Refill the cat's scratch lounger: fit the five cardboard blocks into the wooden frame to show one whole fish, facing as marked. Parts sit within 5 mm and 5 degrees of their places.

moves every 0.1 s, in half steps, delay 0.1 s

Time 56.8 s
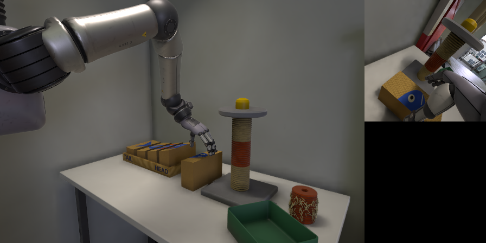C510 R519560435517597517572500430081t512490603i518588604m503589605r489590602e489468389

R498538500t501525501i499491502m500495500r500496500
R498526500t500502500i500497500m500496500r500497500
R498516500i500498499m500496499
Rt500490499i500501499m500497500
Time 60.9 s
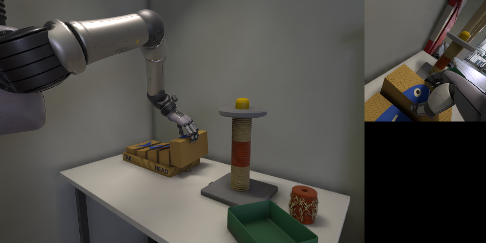C510 R508555457523594526575500434049t513510605i517571605m503571605r489572602e480470401

R496498500t500520496i500490499m501492499r500496500
R490500505500498498500t500515498i500493500m501494499r500498500
R483502513500496498500t500512499i500495501m501495500
R471502522t500509499i500497500m500496499r500499500
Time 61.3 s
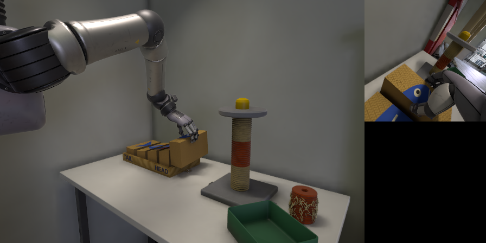C510 R508556457523594526575500434049t513509604i517571605m503571605r489571602e479470401

R464500528500498498500t500508500i500498500m500496500
R456500533t500512499i500495500m500494499r500498500
R456498535t501520497i500490499m500492499r500497500
R454498537t501528494i500485499m500489498r501496499
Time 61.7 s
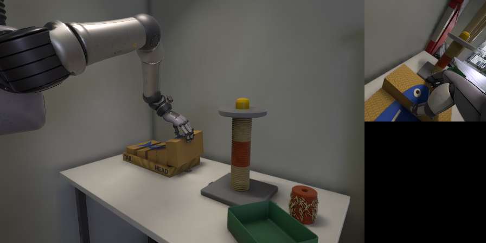C510 R503556461523594526576499435050t513509605i517572606m503572605r489572602e476472405

R456498535r501495499
R464496528t501526495i499486499
R473496520t501523496i499488499m501490499r500496500
R485496511t501520497i500490500m501492499
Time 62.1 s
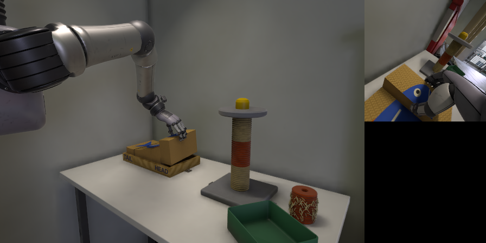C510 R496556467523594526576499435049t513510605i517571605m503571605r490571602e472475409

R490498505t501516497i500492499m500493499r500497500
R498498498t501513498i500493500m500493499
R504498494i500492500m500492499r500497500
R505498492t501513498i500491500m500491499
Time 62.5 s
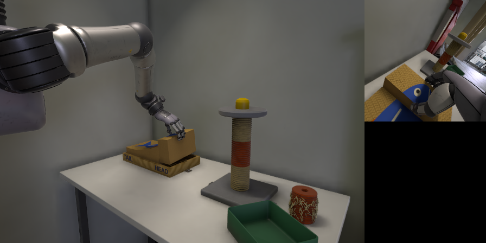C510 R495556468524594525576498435049t513511605i518573605m503573605r489573602e471475409

Rt501517498i499489500m500491499r500496500
Rt501519497i499489499
Rt501520497
Rt501522496m501491498r501496500
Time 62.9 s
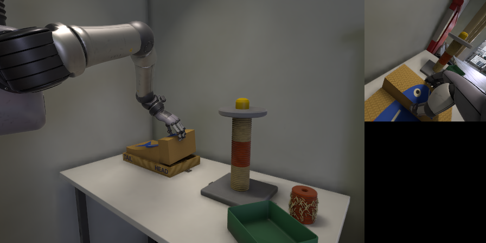C510 R496556467523594526576499435049t513509605i517571606m503571605r489571602e472475409

hold
R498504498t501520497i500491500m501492499
R498514498502498500500
R498522494t500518498i500492500m500493499r500497500
R493518492500498500500
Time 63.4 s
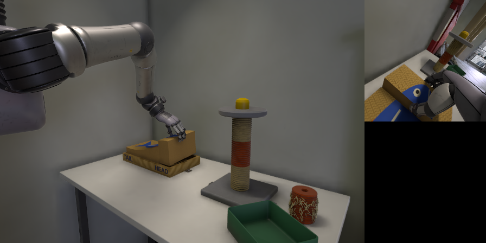C510 R496558467523594526577499436049t513509605i517571606m504571605r490571602e472475409

R496514494496500502500
R498514500492500507500t500520497i500491499m500492499
R502518506490500507500t500522496i500490499
R505522508492500507500t500523496i500489499
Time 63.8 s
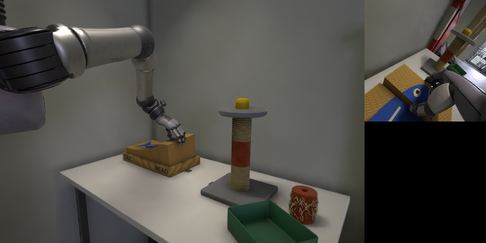C510 R496561466521595524577499436049t513509605i517571605m503571605r490571602e472477409

R503518508t500522496i500490499
R498510506498500502500t500520497i500491500
R494502504t500519497
Rt500518498i500492500
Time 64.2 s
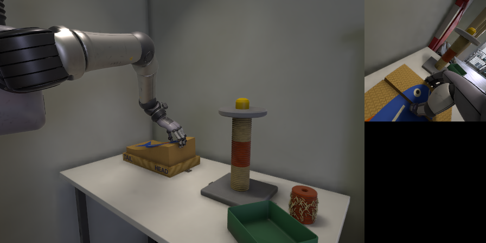C510 R497564467519596522577499436049t513510605i517571606m503571605r490571602e472481410

hold
Rt500518497i500491499
Rt500519497i500490499
Rt501521496i500489499m501491498
R496502502t500515498i500492500m501493499r500497500
Rt500505500i500497500m500498500r500499500
R498502502500500502500t500499500i500501500m500501500r500501500
R498504500507500508500t500498500i500502500m500502500r500502500
R500506500511500513500t500497500i500502500m500502500r500502500
R500508498515500517500
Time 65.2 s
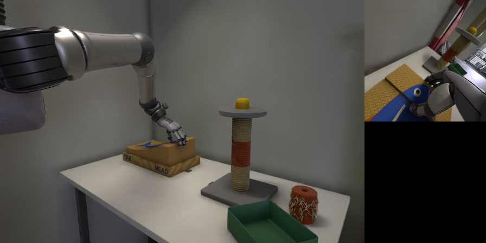C510 R496564468517596522577501436053t513508605i517574605m503574606r489573602e472481410

R500506498515500517500r500501500
R500504498
hold
hold
